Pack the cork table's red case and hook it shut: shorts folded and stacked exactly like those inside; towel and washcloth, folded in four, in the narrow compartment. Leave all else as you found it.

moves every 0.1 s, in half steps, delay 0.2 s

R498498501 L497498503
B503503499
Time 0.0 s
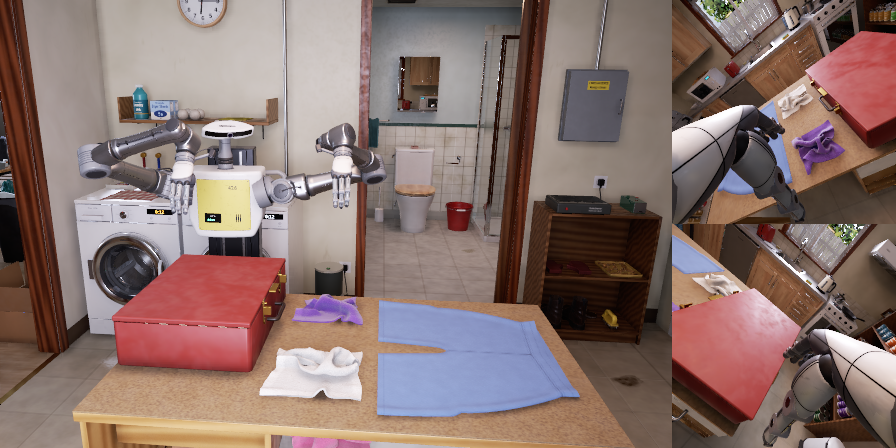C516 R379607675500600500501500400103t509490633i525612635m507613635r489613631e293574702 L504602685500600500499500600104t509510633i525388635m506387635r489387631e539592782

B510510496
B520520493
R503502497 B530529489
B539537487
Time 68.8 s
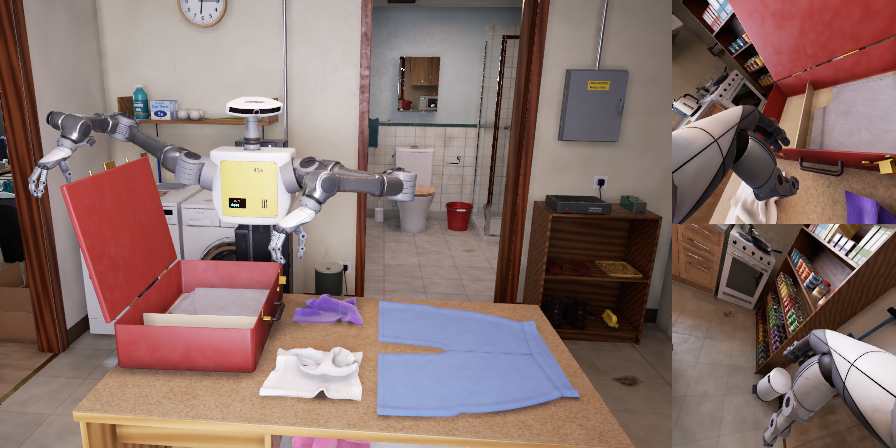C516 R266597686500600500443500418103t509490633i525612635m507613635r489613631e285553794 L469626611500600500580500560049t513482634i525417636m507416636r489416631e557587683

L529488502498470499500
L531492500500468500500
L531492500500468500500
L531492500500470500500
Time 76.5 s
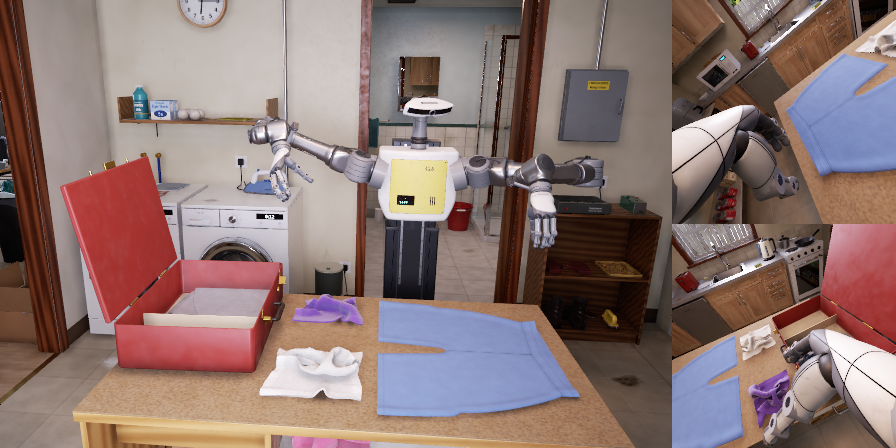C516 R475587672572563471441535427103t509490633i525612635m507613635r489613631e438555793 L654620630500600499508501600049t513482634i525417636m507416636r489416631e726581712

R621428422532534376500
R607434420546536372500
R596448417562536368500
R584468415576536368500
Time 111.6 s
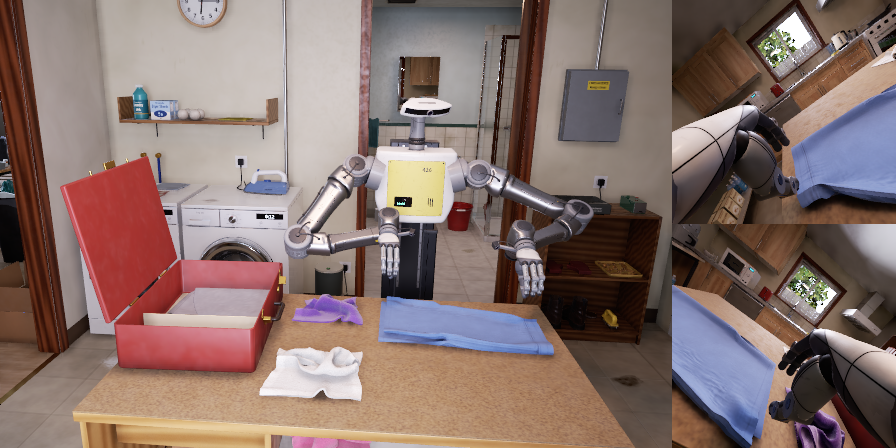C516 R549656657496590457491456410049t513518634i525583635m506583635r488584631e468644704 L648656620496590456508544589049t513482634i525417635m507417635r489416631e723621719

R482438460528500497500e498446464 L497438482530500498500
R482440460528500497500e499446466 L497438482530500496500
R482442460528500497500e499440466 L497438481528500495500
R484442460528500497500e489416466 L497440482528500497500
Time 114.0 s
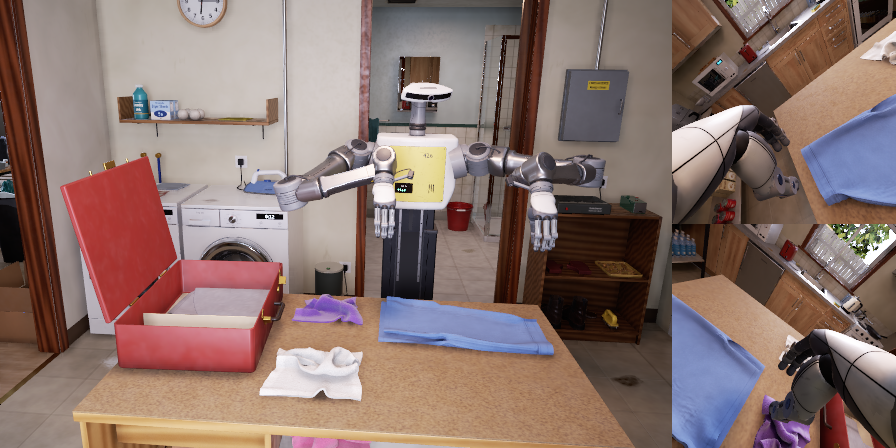C516 R542616639500600500491500400049t513518634i525583635m506583635r488584631e464597688 L647616613500600500510500600049t513482634i525416635m507416635r489416631e717577697

B498509493
B497517487
R503496503 B496524482
B495531477
B494538472
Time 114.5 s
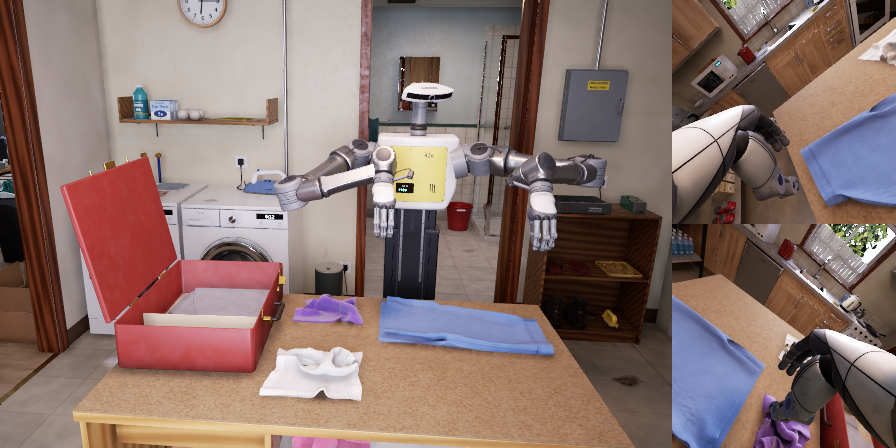C516 R542616640500600500488500401049t513518634i525583635m506583635r488584631e467597692 L647616612500600500512500599049t513482634i525416635m507416635r489416631e721577693

B493544467
B492550463
B492556459
B491561455
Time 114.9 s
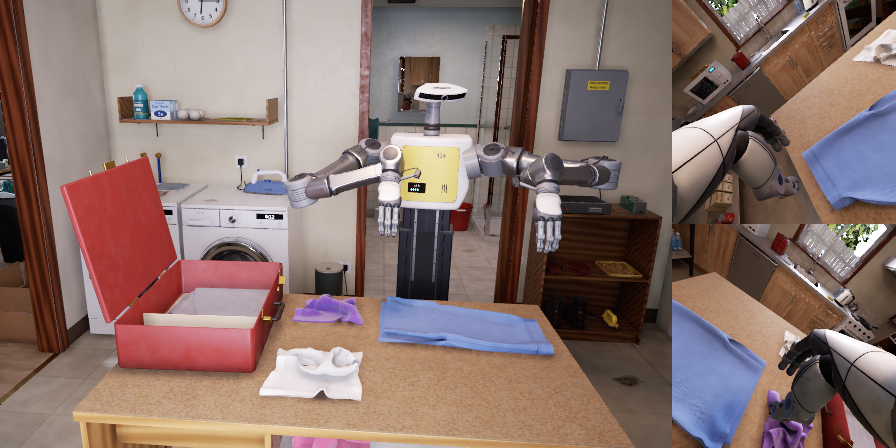C516 R547616645500600500480499402049t513518634i525583635m506583635r488584631e477597704 L650616608500600500520500598049t513482634i525416635m507416635r489416631e730577682

B491565452
B490568450
B490571448
B490573446
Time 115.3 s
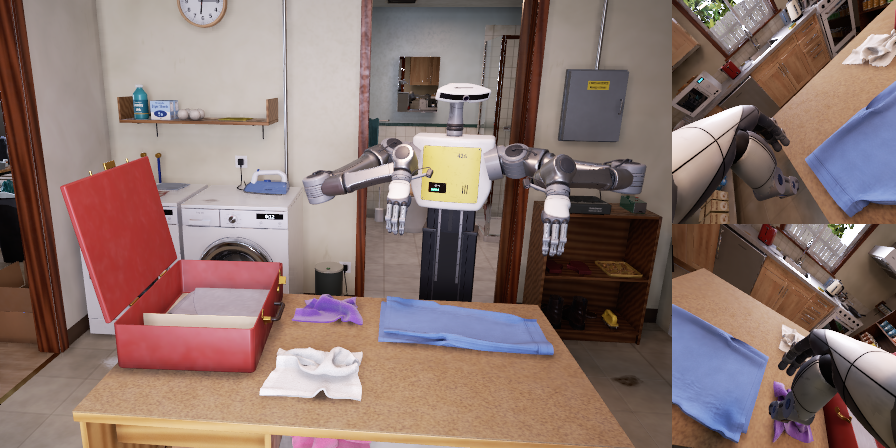C516 R556616651500600500467499405049t513518634i525583635m506583635r488584631e495597719 L653616601500600500533500594049t513482634i525416635m507416635r489416631e742577663

B490574444
B490575444
B490575444
B490574445
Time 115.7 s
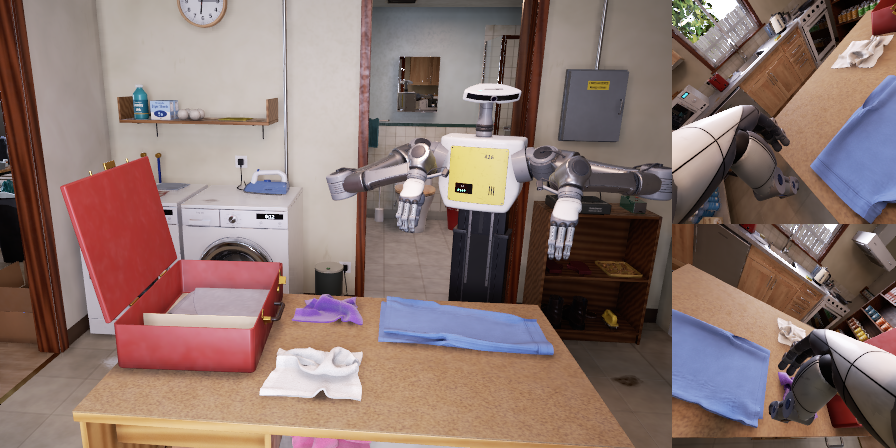C516 R567616657500600500453499412049t513518634i525583635m506583635r488584631e517597734 L654616593500600500547500588049t513482634i525416635m507416635r489416631e753577640

B490572446
B490570449
B490567451
B491563453
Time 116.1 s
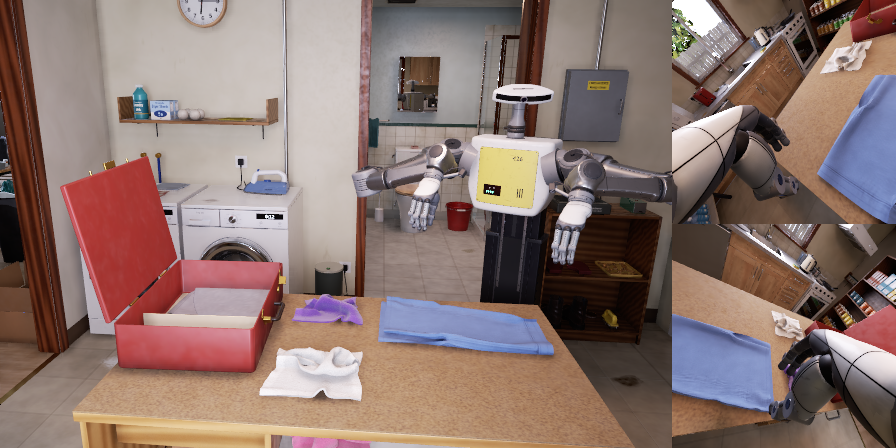C516 R579616661499600500440499420049t513518634i525583635m506583635r488584631e541597745 L655616584500600500560500580049t513482634i525416635m507416635r489416631e759577616

B492558456
B492553461
B492548465
B493542469
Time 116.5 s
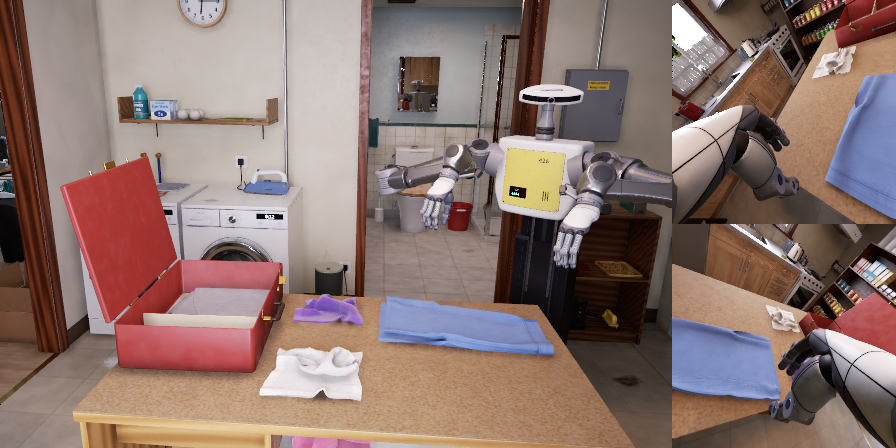C516 R589616663499600500430499429049t513518634i525583635m506583635r488584631e561597751 L655616577500600500570500571049t513482634i525416635m507416635r489416631e762577596

B495535474
B496528479
B496520485
B497513490
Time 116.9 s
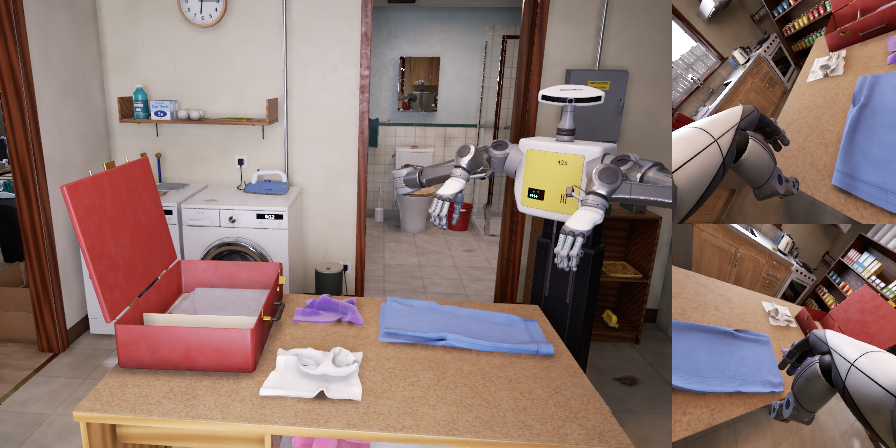C516 R596616664499600500424499435049t513518634i525583635m506583635r488584631e574597754 L654616572500600500576500565049t513482634i525416635m507416635r489416631e762577583

hold
hold
hold
hold
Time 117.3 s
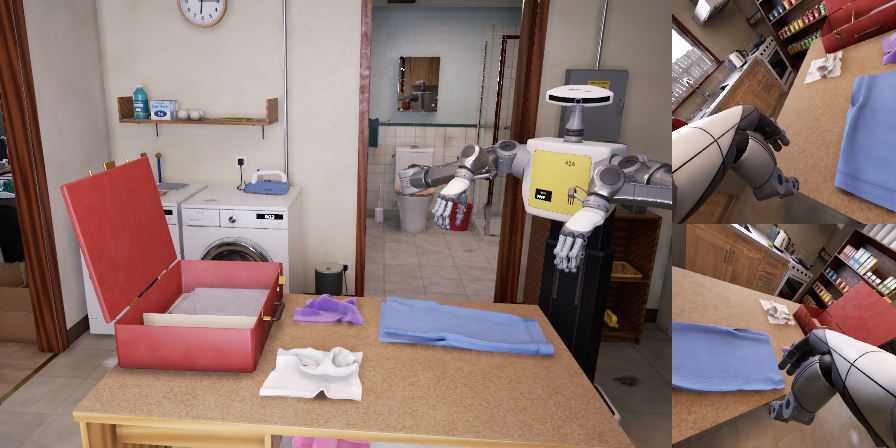C516 R598616664499600500423499437049t513518634i525583635m506583635r488584631e578597754 L654616571500600500578500563049t513482634i525416635m507416635r489416631e762577580

hold
hold
hold
hold
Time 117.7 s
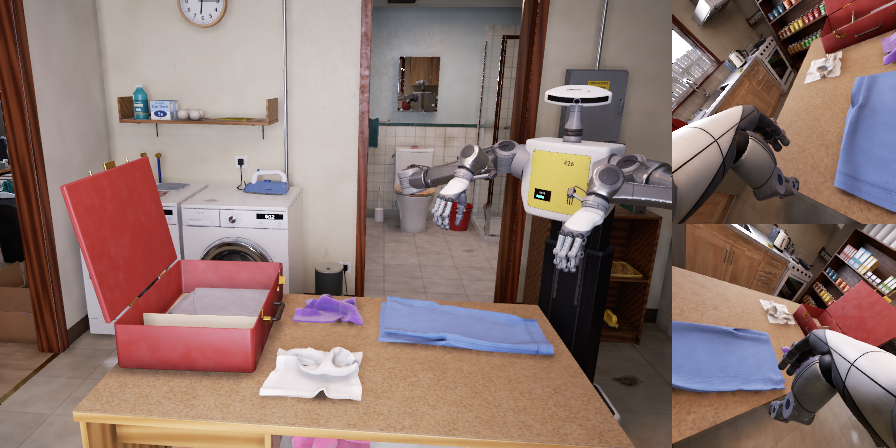C516 R597616664499600500423500437049t513518634i525583635m506583635r488584631e577597754 L653616571500600500578500563049t513482634i525416635m507416635r489416631e763577580

hold
R518512486498504499500e498484485 L498512506500512500500
R536526468498508499500e498470464 L498526508502524501500
R547534459498510499500e502466449 L498534508504530501500
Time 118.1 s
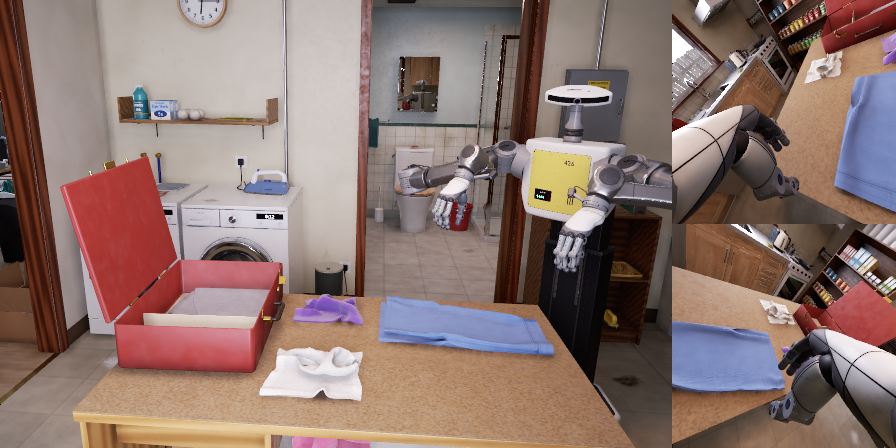C516 R598617663500600499422499437049t513518634i525583635m506583635r488584631e577596753 L653617571500600500579500561049t513482634i525416635m507416635r489416631e763577580

R547534459499510498500e504468447 L498534506504532501500
R547534459497508497500e509478444 L498532508502532501500
R544534462496508499500e512482443 L497532510502530501500
R544532462496508499500e514484442 L495532511502530501500
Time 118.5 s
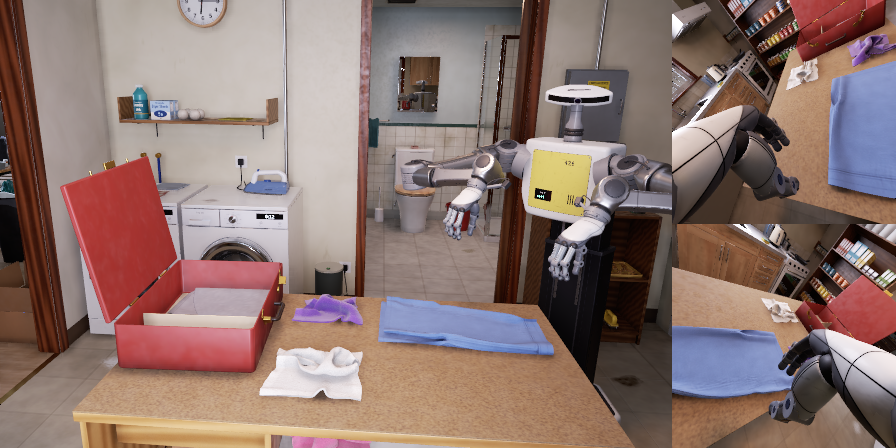C516 R608624654500600499418500443049t513518634i525583635m506583635r488584631e578590742 L653624572500600502591499542049t513482634i525416635m507416635r489416631e765579581

R544532460497510497500e517482440 L495532511504530501500
R545532458497510497500e524498436 L495534509504530501500
R544532460498510499500e525510440 L495532509501530502500
R546534463498508499500e527500439 L495532509502530501500
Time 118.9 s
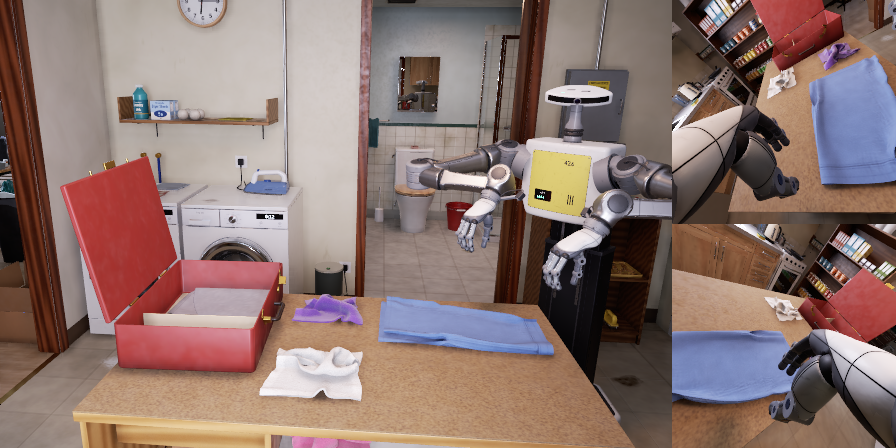C516 R616631646501600497415499448049t513518634i525583635m506583635r488584631e581587733 L652631574501600504597499524049t513482634i525416635m507416635r489416631e765581581

R546534461496508499500e529496440 L495532509502530501500
R544532460496510499500e532510443 L495532509502532501500
R544534460497510497500e538528444 L497532510504532501500
R546532461497510497500e540528447 L495530509504530501500
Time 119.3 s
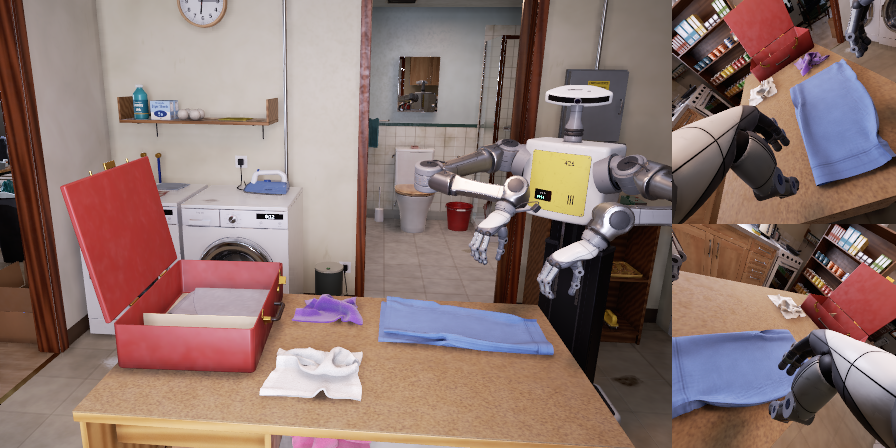C516 R626639636502600495411499454049t513518634i525583635m506583635r488584631e588588717 L651639575501600505600499499049t513482634i525416635m507416635r489416631e763584581

R546532461496508499500 L495532511502530501500
R544532462498508499500 L495532511502530501500
R544534462498510499500 L497532510502530501500
R543536464496510499500 L495534509502530501500
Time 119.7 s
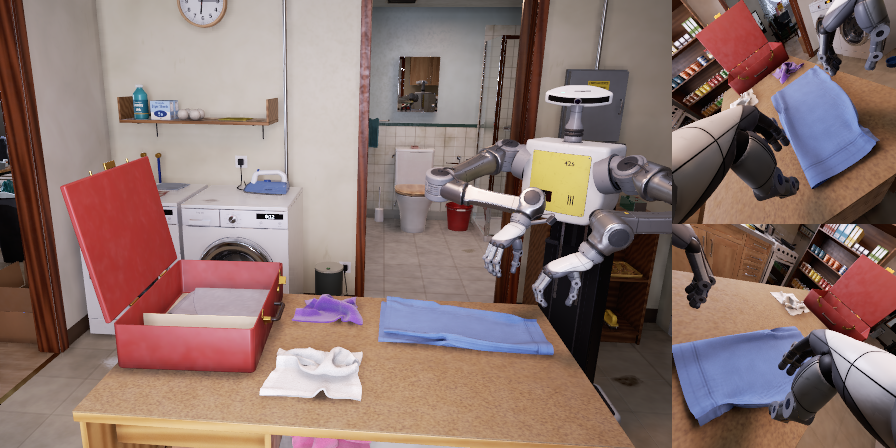C516 R635646628502600494408500460049t513518634i525583635m506583635r488584631e597593706 L650646577502600507597500478049t513482634i525416635m507416635r489416631e759588580

R539536465496508499500e540508459 L495534509502528501500
R531538471e533490463 L495538509502518501500
R525540476498502499500e529496471 L495540511501508498500
R522544481e529514479 L497544512
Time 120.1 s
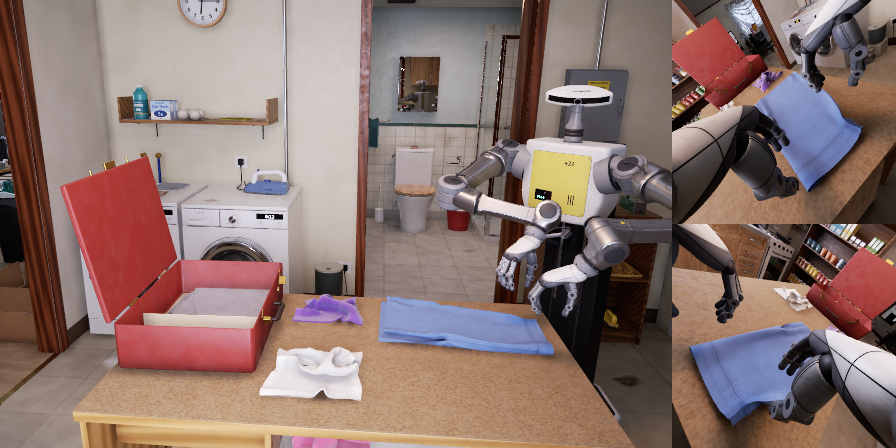C516 R643654620503600492406500466049t513518634i525583635m506583635r488584631e605596698 L649654578503600508592501460049t513482634i525416635m507416635r489416631e754593581

R519546483 L497546512
R515546483 L497546510
R517546484 L495546511
R514544485 L495544509
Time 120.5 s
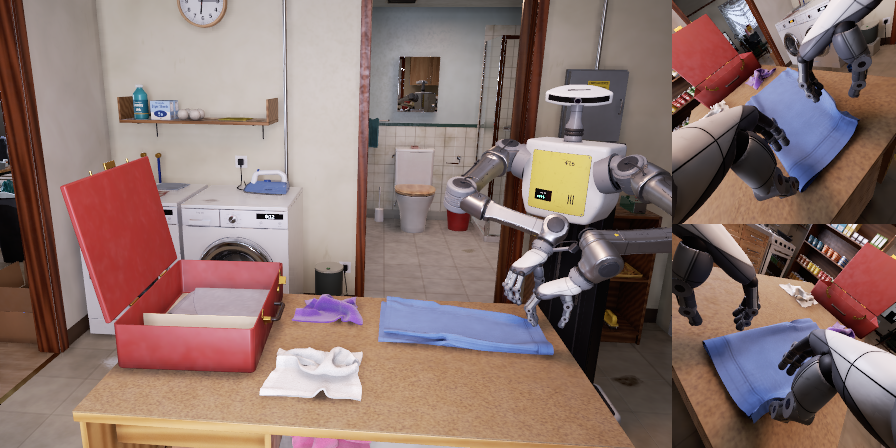C516 R647662616503600492406500466049t513518634i525583635m506583635r488584631e610598695 L648662579504600508591500459049t513482634i525416635m507416635r489416631e753597581

R512540487 L497542510
R508536492e522518489 L498536508
R505534497e514514495 L498532506
R504530501 L501530504
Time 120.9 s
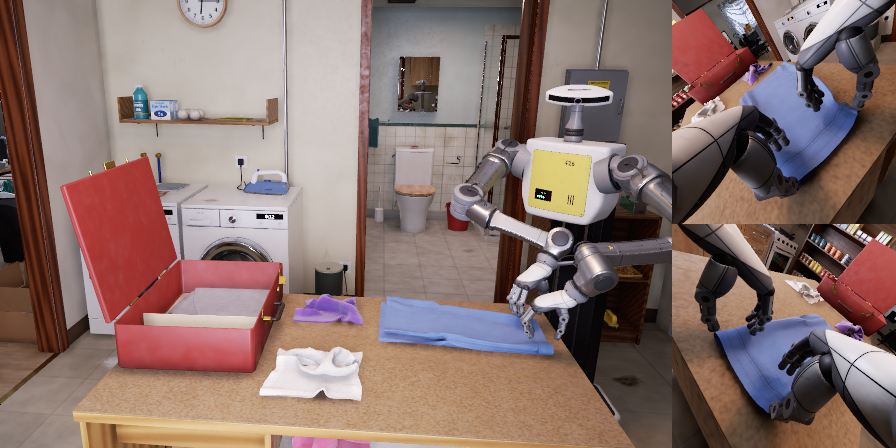C516 R650673612503600492406500466049t513518634i525583635m506583635r488584631e616605692 L647673581504600508591500459049t513482634i525416635m507416635r489416631e751603583

R501526502 L501526504
R499514502 L501516502
R499504502 L499504502
hold
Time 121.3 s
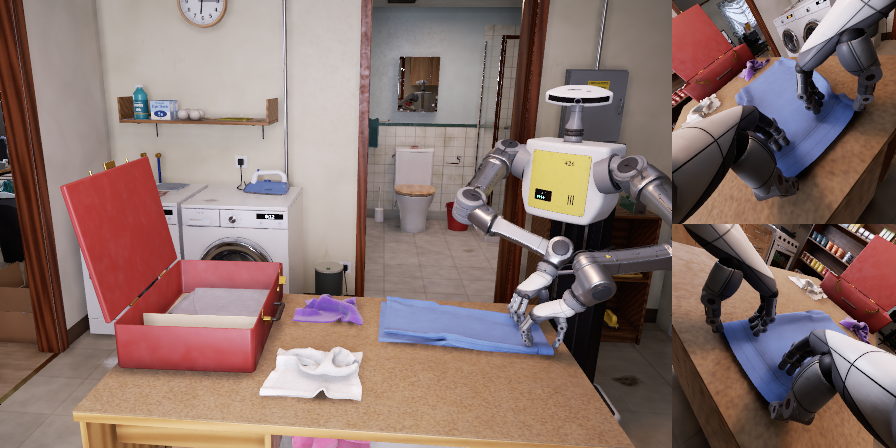C516 R650678612503600492406500466049t513518634i525583635m506583635r488584631e618607692 L647678581504600508591500459049t513482634i525416635m507416635r489416631e750606584

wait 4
L499496504
hold
hold
hold
R501500504
R501502502 L501500504
R499504502 L501502504
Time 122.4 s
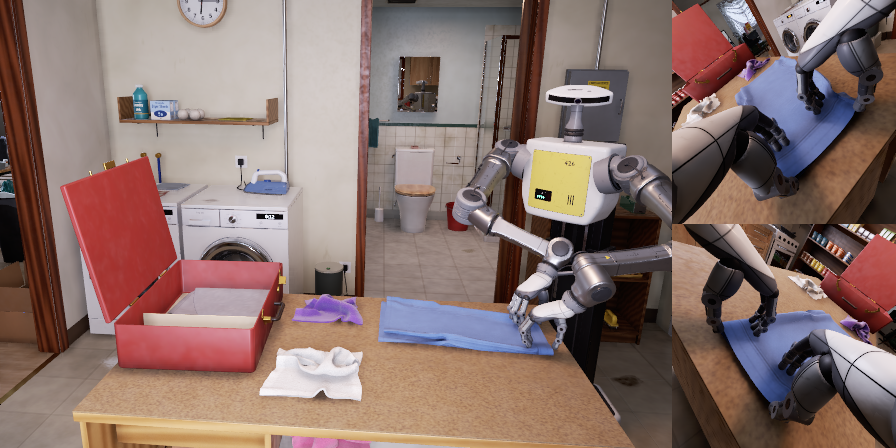C516 R650678612503600492406500466049t513518634i525583635m506583635r488584631e618608692 L647678581504600508591500459049t513482634i525416635m507416635r489416631e750606584

R499504502
R501504502 L501500502
R501506502 L501500502
R501506502 L501502502
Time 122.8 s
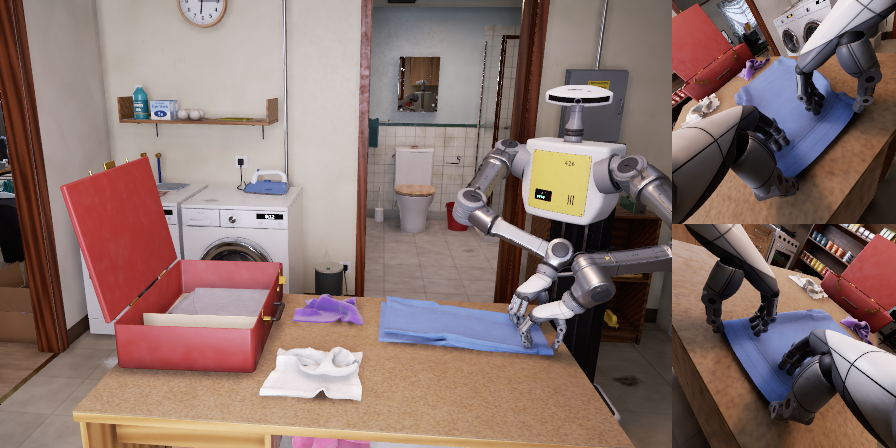C516 R650679612503600492406500466049t513518634i525583635m506583635r488584631e618608692 L647679581504600508591500459049t513482634i525416635m507416635r489416631e750607584

R499504502
R499504502
R501506502 L499500502
R501504502m500501501
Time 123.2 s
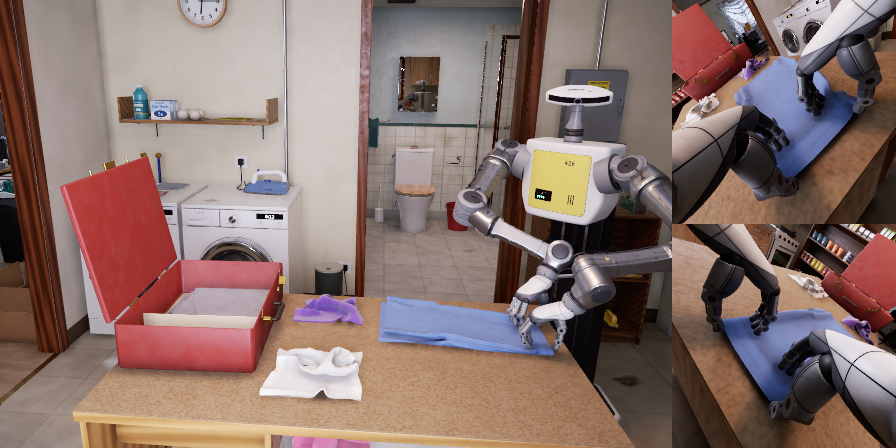C516 R650680612503600492406500466049t513518634i525583635m506583635r488584631e618609692 L647679581504600508591500459049t513482634i525416635m507416635r489416631e750607584

hold
Ri500501500 L501500504
Ri500501501
hold
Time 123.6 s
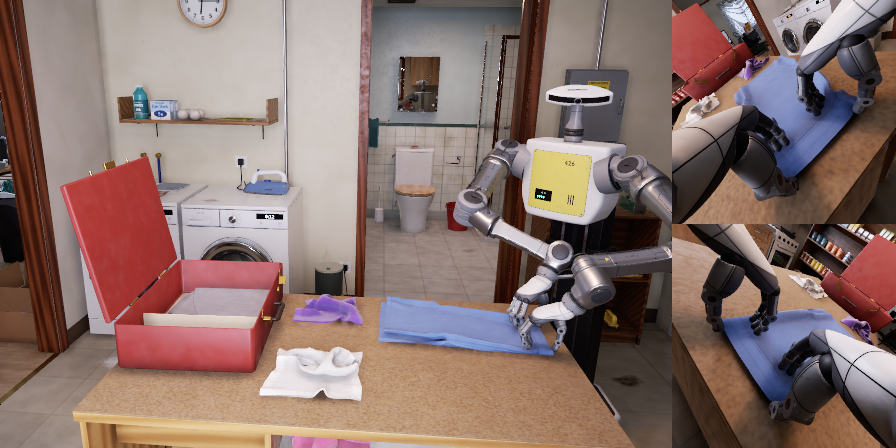C516 R650681612502600492406499466049t513517634i525583635m506583635r488584631e619609692 L647680581504600508591500459049t513482634i525416635m507417635r489416631e749607584

Rm500502502
hold
Rt500501500i500499500m500501501r500498500 Lt500498500r500503500
Rt500508499i500495499m500499500r500494500 L499500502t501493500i500503500m500502500r500506500
R501502502t501514498i500491498m500497499 L499502502t501488498i500506499m500503499
R501502502t501515497i499490498m500496499r500495500 Lt501488498i500507499m500504499
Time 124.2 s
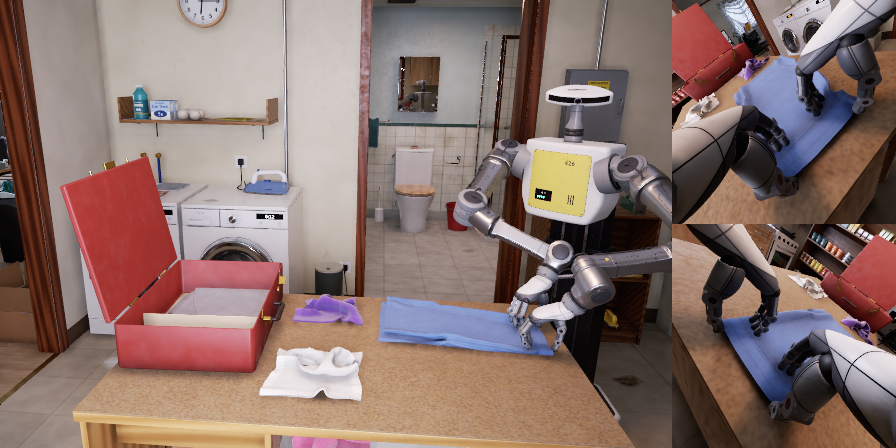C516 R650681612502600491406499466048t513518634i525583636m506583635r488583631e619609692 L647680581504600508591500459048t513481634i525417635m507417635r489418631e749607584

Rt500508499i499493499m500496500r500496500 Lt500494499r500503500
Rt499501500i500497500r500496500 L501500502t499500500i500502500r500503500
R503502503t499497502i500499501 L501502502t499502501m500502501r500503500
Rt499497501r500497500 Lt499503501i500500501
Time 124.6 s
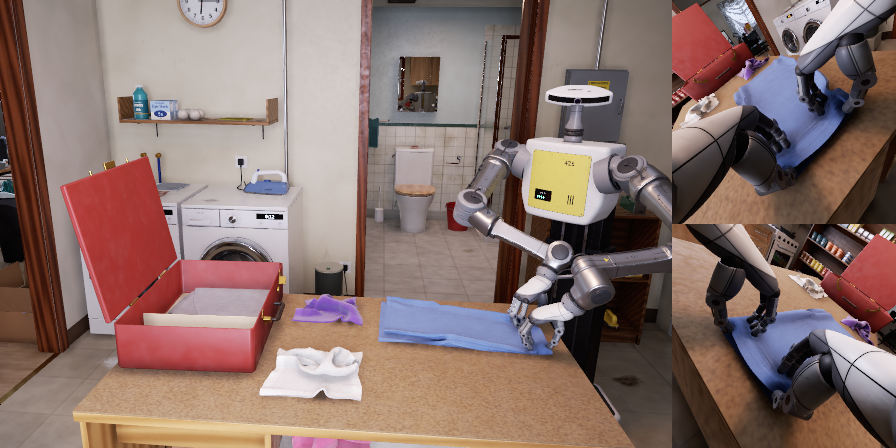C516 R650681612502600492406499466029t516531632i524575634m506580634r488576632e618609692 L647680581503600508591500459032t515470633i525423635m507420634r489423632e749608584

Rt499497501m500497501r500497500 Lr500502500
Rr500497500 L504502501m500502500r500503500
Rr500498500 Lt500501500r500502500
Rt499497500i500502500m500499500r500502500 Lt499503500i500499500m500501500r500499500
Rt499496500i501504500r500506500 L501504502t499504500i500498500r500496500
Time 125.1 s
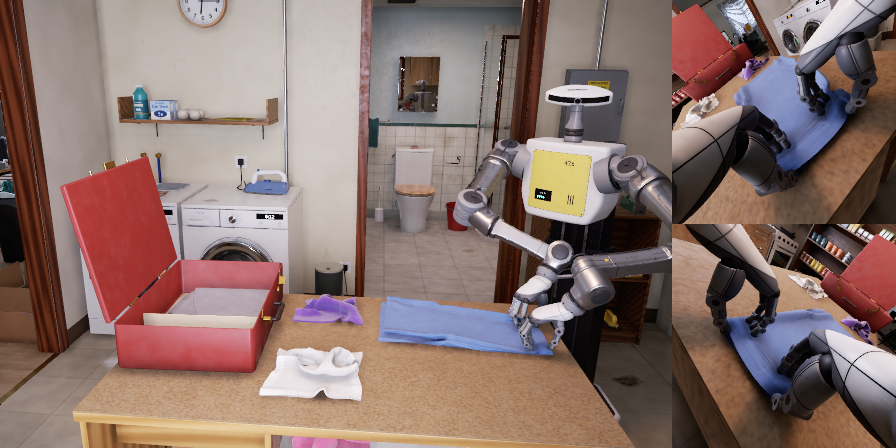C516 R650681612502600491406499466033t515527634i524574635m506579635r488573632e619609692 L647680581503600508591500459035t515473634i525423635m507420635r489425632e749608584

Rt499496500i501505500m500500501r500507500 Lt499504500r500495499
Rr500506500
Ri500503500m500499500 Lr500497500
Rt500502500i500499500m500497500r500498500 Lt500498500i500501500m500503500r500502500
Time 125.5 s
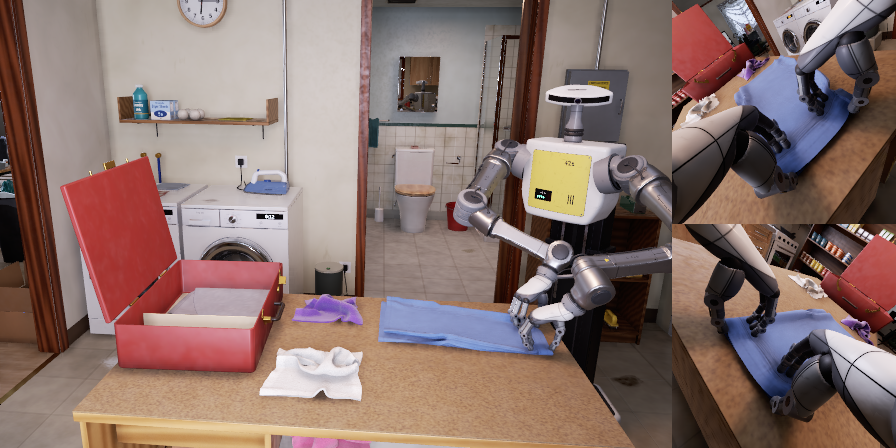C516 R650681612502600492406499466038t514524634i525577635m507580635r488578632e619609692 L647680581503600508591501459039t514477634i525422635m507420635r489422631e749608584

Rt501508499i500497500r500494500 Lt501492499i500504499m500502500r500506500
Rt501517497i499492499m500495499 Lt501482496i499509498m500505499
Rt502525493i499487497m500492498r500496500 L504502501t502476493i499514497m499507498
Rt502528490i498483495m500489497r500497500 L504502501t502472490i499518495m499511497r500503500
